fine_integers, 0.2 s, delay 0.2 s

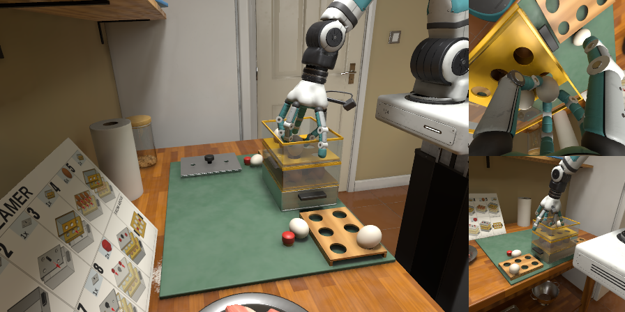R 484 56 192, 25 4 -97, 97 -1 25, 36, tips 0 -25 146, 90 -29 145, 16 22 147, -15 21 147, -100 -32 140. Base. Camera 751 756 459, -14 -91 -38, -99 16 -4
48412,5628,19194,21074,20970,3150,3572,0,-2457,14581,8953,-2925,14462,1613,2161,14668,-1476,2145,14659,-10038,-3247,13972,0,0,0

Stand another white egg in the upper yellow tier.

48617,5689,17584,21066,20965,3165,2053,0,-2007,14380,8926,-2914,14474,1263,1761,14468,-1176,1745,14459,-10022,-3233,14010,0,5,1
